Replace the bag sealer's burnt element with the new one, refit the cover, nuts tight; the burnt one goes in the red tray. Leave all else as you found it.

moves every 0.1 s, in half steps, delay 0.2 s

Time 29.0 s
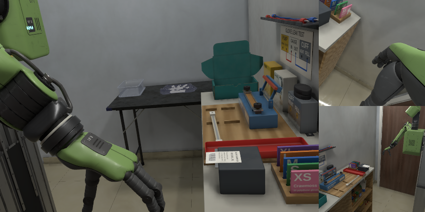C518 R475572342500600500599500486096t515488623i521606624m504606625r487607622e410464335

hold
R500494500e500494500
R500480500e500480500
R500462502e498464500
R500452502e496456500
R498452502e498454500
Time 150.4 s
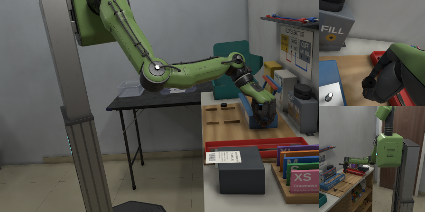C518 R578595474501600496563496422012t515527624i515564625m506544567r490540559e491547472

R504452556503488501500
R504462550504490500500
R504476544504492500500m500501498r500501499
R503486537505494502500
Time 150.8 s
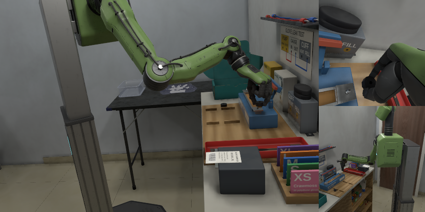C518 R579583486501600497570497429012t515527624i515564625m506544564r490542557e494548476

R503494525
R502498512503498501500
hold
hold
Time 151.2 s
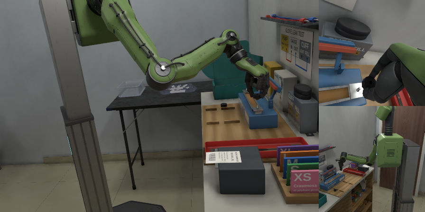C518 R580580492500600500573500432012t515527624i515564625m506545562r490543556e495549479

hold
R500504500500498500500
R500510500
R500512500500498500500
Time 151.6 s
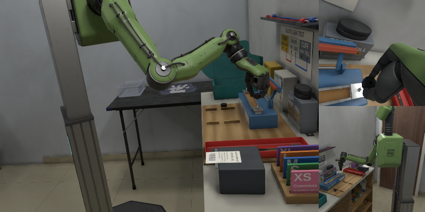C518 R580581492500600500573500432012t515527624i515564625m506545562r490543556e495549479

R500512500500498500500
R500512500500496500500
R500512500
R500512500500498500500
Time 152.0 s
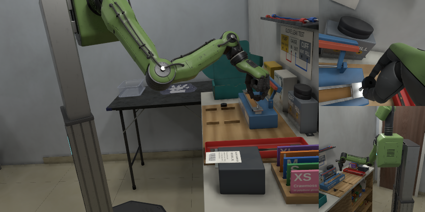C518 R580583492500600500574500433012t515527624i515564625m506545562r490543556e494550479

R500512500500498500500
R498512501500496500500
R498510501
R500510500500498500500
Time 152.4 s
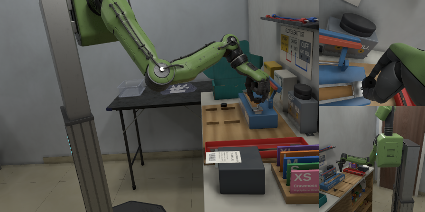C518 R580585492500600500576500435012t515527624i515564625m506545562r490543556e493550479

R501510502499498498500
R501510502500496500500
R500512500500496500500
R500510500
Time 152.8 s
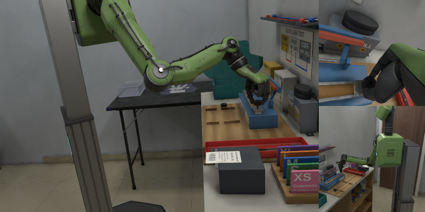C518 R580588492500600500577500436012t515527624i515564625m506545562r490543556e492551479

hold
hold
Rt500512497i502489497
Rt500505499i501496499
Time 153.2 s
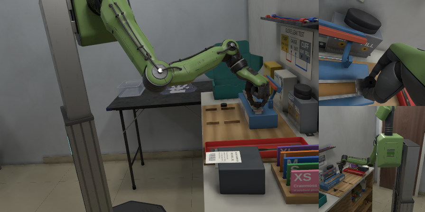C518 R580589492500600500578500437013t515526624i515565625m506545562r490543556e492551479

Rt500499500i500501500
Rt500498500i500502500
Rt500497500i500503500
Rt500496500i500504500
Rt500489500i500512500m500499505r500499504
Rt500488500i500514500m500498507r500498506
Rm500499509r500497507
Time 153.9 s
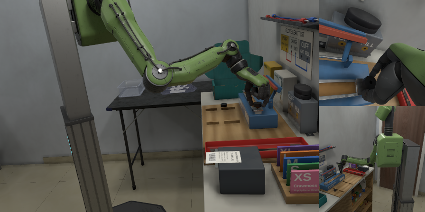C518 R580589492500600500578500437025t515518624i515574625m506544565r490542558e492551479

Rm500500506r500499506
Rm500501504
hold
R496498501m500500502r500500501
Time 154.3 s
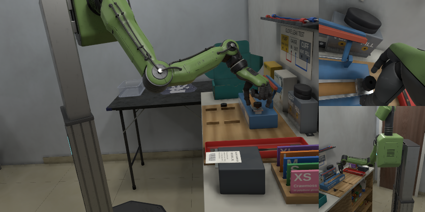C518 R580589492500600500578500437036t515512624i515581625m506543573r490540565e492551479

R475500507500498500500r500500501
R451502512
R445502512500496500500
R456500512500496500500
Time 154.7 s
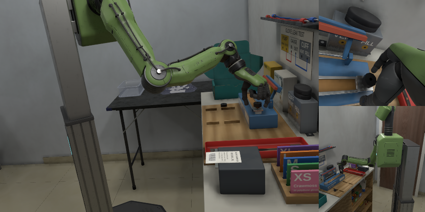C518 R575589493500600500578500438036t515511624i515582625m506543574r490540566e488552477

R471500519500490500500
R481500529500486500500i501495500
R493500533500484500500i501494500
R506500532500484500500
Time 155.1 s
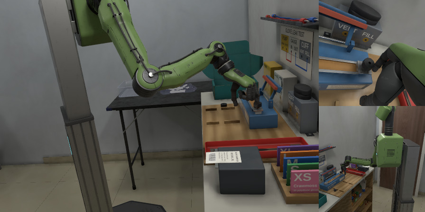C518 R568589496500600500582500443037t515511624i514583625m506543574r490540566e483553475

R521500528500486500500i502498500
R531500520500490500500
R536502506500496500500i502504501
R536502493500502500500i501505501
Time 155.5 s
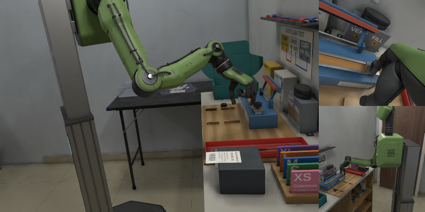C518 R571589501500600500587500450033t515512624i516577625m506543574r490540566e484554478

R526502479500510500500i500506501
R517502472500514500500i499507500
R503500469500516500500i498506500
R491500469500516500500
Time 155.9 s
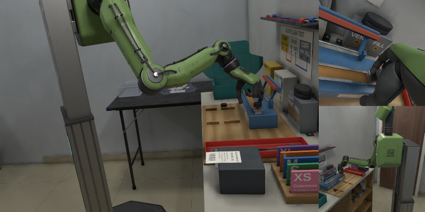C518 R577589498500600500584500445036t515512624i517582626m506543574r490540566e488553480

R478500476500514500500i497501499
R469500486500510500500
R463500499498502501500i498496499
R466500513498494501500i499495500
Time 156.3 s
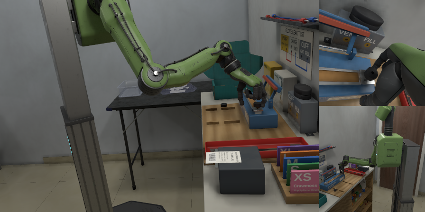C518 R573590494501600500579500439039t515512624i514587625m506543574r490540566e487552476

R476500522500488500500i500493500
R487500528500484500500i501494501
R501500532500484500500i502494501
R516500530500484500500i502495501
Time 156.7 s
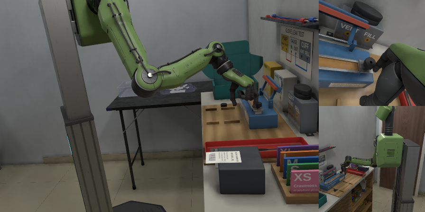C518 R568590497500600500583500444037t515511624i513583625m506543574r490540566e482553475

R530500523i502499500
R537502512500494500500i502502500
R535502497500502500500i501505500
R530502484500508500500i501506500
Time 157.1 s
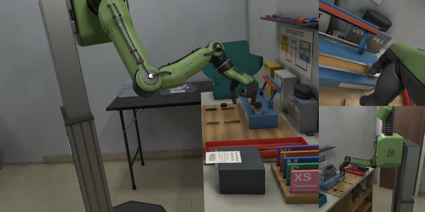C518 R573589501500600500587500451033t515512624i516576625m506543574r490540566e485554479

R520500473500512500500i500506500
R508500471500514500500i499506500
R495500470500516500500
R481500473500516500500
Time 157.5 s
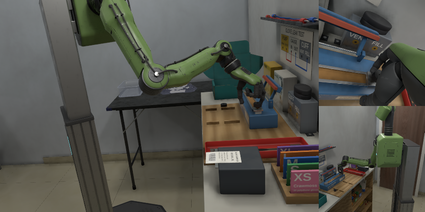C518 R577589498500600500584500445036t515512624i517582625m506543574r490540566e489553480

R470500481i497500500
R464500494i498497500
R464500507498498501500i498494500
R471500519500492500500i500492500
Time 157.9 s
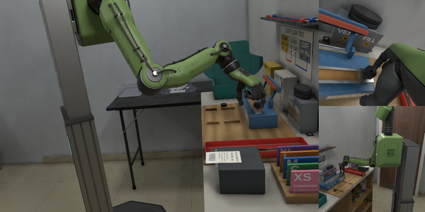C518 R572590494501600500580500439039t515512624i514588625m506543574r490540566e486552476

R483500528500486500500i501493500
R495500532500482500500i502493500
R510500533500484500500i502494500
R523500528500486500500
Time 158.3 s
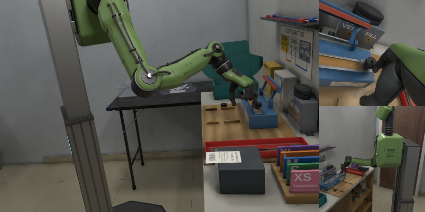C518 R568590497500600500584500446035t515511624i513580625m506543574r490540566e482553476

R533502515i502501501
R537504501500498500500i502504501
R532502488500506500500i501505501
R524500478500510500500i500508500
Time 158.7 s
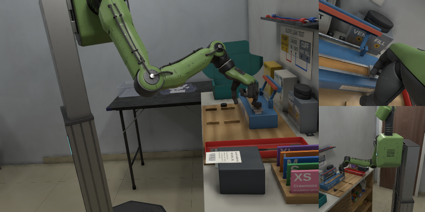C518 R574590501500600500587500450032t515512624i516575625m506543574r490540566e486554479

R513500472500514500500i499508500
R503502469500516500500i498508500
R495502474500512500500i498506500
Ri497502499
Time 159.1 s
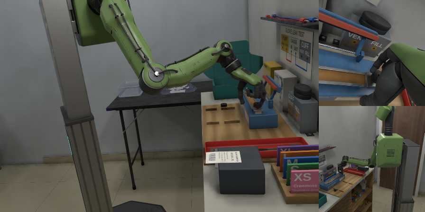C518 R577590497500600500583500444037t515512624i517583626m506543574r490540566e489553479

hold
Ri499498499
Ri500497500
hold
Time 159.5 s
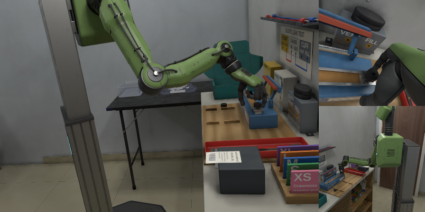C518 R576590495500600500581500442038t515511624i514586625m506543574r490540566e488552478

R495498498500502500500i501496501
R485498493500506500500
R474498493500506500500i501495500
R468500499i500494500
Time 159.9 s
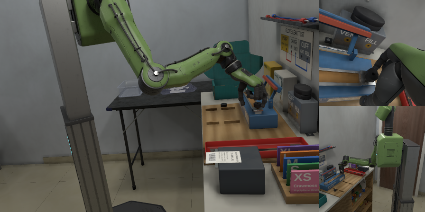C518 R575590494501600500580500440038t515511624i515586625m506543574r490540566e488552477

R467500508500496500500i500492500
R471500519500490500500i500491500
R481500529500486500500i501491500
R494500534500484500500i502493500
